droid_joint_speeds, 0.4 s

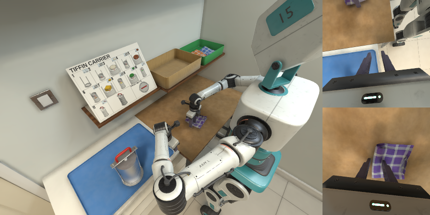R joints 64 13 -88 88 -117 88 70, 419 -26 14, 1 -6 -100, 9 -99 6, 44. L joints 89 79 -105 121 -84 64 -52, 352 279 115, 0 -31 -95, -100 0 0, 38. Torso joints 400. Base. Camera 30 641 900, 54 -49 -69, -70 -71 -5

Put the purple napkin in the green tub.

[0.00, 0.00, 0.00, 0.01, 0.00, 0.00, 0.01, 0.71, 0.00, 0.00, 0.00, 0.00, 0.00, 0.00, 0.00, 0.70, 0.000, 0.000, 0.000, 0.000]
